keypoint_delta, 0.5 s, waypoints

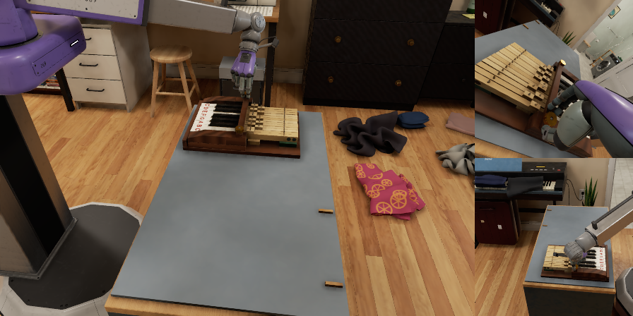R 37 561 1110, -1 100 1, -28 1 -96, 30, tips 16 25 122, 24 71 123, 6 69 123, -8 28 67, -17 31 59. Base. Camera 663, 0 61 79, 100 0 0

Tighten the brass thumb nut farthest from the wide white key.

R499499501447500492553500506t500497500i500503500m500505499r499502510l499501508 B500500500
